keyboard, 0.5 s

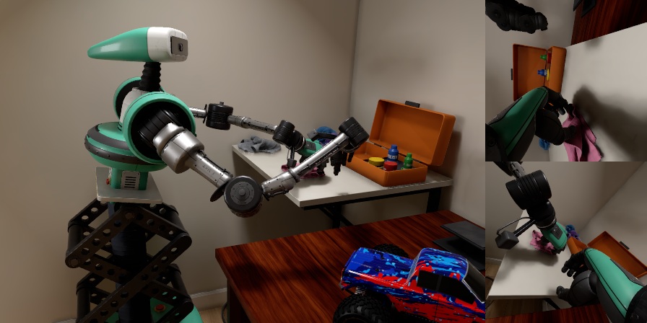R 291 396 1182, 3 94 33, 10 -33 94, 28, tips 15 25 124, 21 69 125, 4 68 125, -12 69 122, -28 71 109. L 252 460 1361, 7 77 63, -100 7 3, 30, tips 15 -24 125, 21 -69 125, 4 -69 125, -12 -69 122, -28 -71 109. Base. Camera 498, 0 31 95, 100 -1 0

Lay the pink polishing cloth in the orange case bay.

L> d1 r28 s2 k13 e3 j1
